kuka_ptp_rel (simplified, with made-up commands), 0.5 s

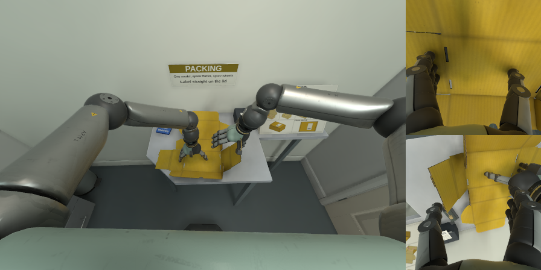R joints 85 40 -95 112 -68 -12 69, 509 -110 996, 17 22 -96, 0 98 22, 122, tips 0 -69 148, 23 71 147, 0 71 147, -23 71 147. L joints 80 10 -121 74 -56 -1 -116, 528 65 817, 1 0 -100, -5 -100 0, 126, tips 0 75 145, 23 -74 147, 0 -74 147, -23 -73 146. Torso joints 844. Base. Head 1 53. Camera 126 1 1563, 60 1 -80, 2 -100 0

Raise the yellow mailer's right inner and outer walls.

R: PTP_REL {A1 0.05, A2 0.19, A3 0.03, A4 0.63, A5 -0.09, A6 -0.25, A7 0.40}
R: GRIP(115.2)
R: SET_thumb({thumb_x 0.0, thumb_y 9.0, thumb_z 0.5})
R: SET_index({index_x 0.0, index_y -9.0, index_z 0.0})
R: SET_middle({middle_x 0.0, middle_y -9.6, middle_z 0.1})
R: SET_ring({ring_x 0.0, ring_y -9.3, ring_z 0.1})
L: PTP_REL {A1 2.93, A2 2.27, A3 1.80, A4 5.49, A5 -2.70, A6 -1.08, A7 4.00}
L: GRIP(118.0)
L: SET_thumb({thumb_x 0.0, thumb_y 1.1, thumb_z -0.9})
L: SET_ring({ring_x 0.0, ring_y -1.3, ring_z 0.1})
